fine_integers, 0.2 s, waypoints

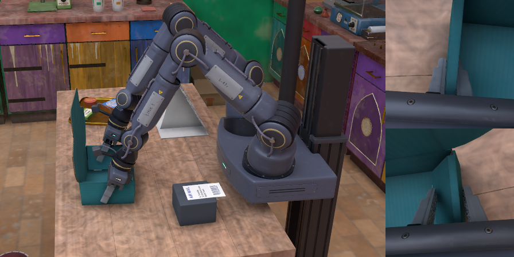R 573 -114 49, 46 7 -89, -7 -99 -12, 36. L 562 110 24, 43 -1 -90, -4 -100 0, 9. Base. Camera 525 1491 923, -15 -89 -44, -99 15 2
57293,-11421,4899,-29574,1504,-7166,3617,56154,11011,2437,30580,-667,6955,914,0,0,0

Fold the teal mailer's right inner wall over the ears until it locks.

57491,-11452,3699,-30856,1090,-7331,2936,56109,10832,1454,30464,-641,7233,0,37,-16,-4
